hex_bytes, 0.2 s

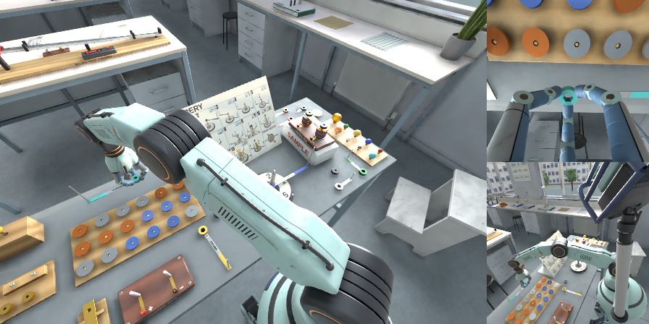R -396 625 428, 0 100 1, -100 0 -7, 24, tips 0 -19 146, 18 10 146, -17 10 145. Base. Camera 1540, 0 78 63, 100 0 0

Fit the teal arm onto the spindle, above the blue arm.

81F6A36CD7FF7FC7B8EFE800800800800800800800800800800800800
